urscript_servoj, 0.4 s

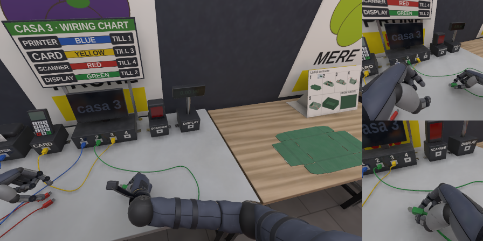R joints 32 8 -74 101 -13 -79 123, 476 120 37, 30 58 -76, 87 -49 -4, 3, tips 15 33 124, 16 58 126, 6 44 69, -10 40 60, -21 40 55. L joints -18 63 20 111 105 -55 2, 442 331 178, -3 -65 -76, -98 17 -11, 13, tips 14 -27 124, 15 -67 125, 7 -44 74, -10 -40 66, -21 -39 59. Torso joints 730. Base. Head -12 40. Camera 133 -18 632, 75 -16 -64, -21 -98 0
servoj([0.5606, 0.1373, -1.2968, 1.7645, -0.2280, -1.3811, 2.1466]) # right
rq_move(248) # right
set_thumb([0.015, 0.033, 0.124]) # right
set_index([0.016, 0.058, 0.126]) # right
set_middle([0.006, 0.044, 0.069]) # right
set_ring([-0.010, 0.040, 0.060]) # right
set_little([-0.021, 0.040, 0.055]) # right
servoj([-0.3204, 1.0985, 0.3481, 1.9329, 1.8327, -0.9571, 0.0288]) # left
rq_move(220) # left
set_thumb([0.014, -0.027, 0.124]) # left
set_index([0.015, -0.067, 0.125]) # left
set_middle([0.007, -0.044, 0.074]) # left
set_ring([-0.010, -0.040, 0.066]) # left
set_little([-0.021, -0.039, 0.059]) # left
set_torso([0.730])
set_base([0.000, 0.000, 0.0000])
set_head([-0.2135, 0.6936])

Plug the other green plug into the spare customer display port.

servoj([0.6047, 0.1299, -1.2768, 1.8381, -0.1784, -1.4690, 2.1113]) # right
rq_move(254) # right
set_thumb([0.016, 0.040, 0.122]) # right
set_index([0.017, 0.051, 0.123]) # right
set_middle([0.006, 0.044, 0.065]) # right
set_ring([-0.010, 0.040, 0.058]) # right
set_little([-0.021, 0.040, 0.052]) # right
set_index([0.015, -0.067, 0.126]) # left
set_middle([0.006, -0.044, 0.074]) # left
set_little([-0.022, -0.039, 0.059]) # left
set_base([0.000, 0.000, 0.0001])
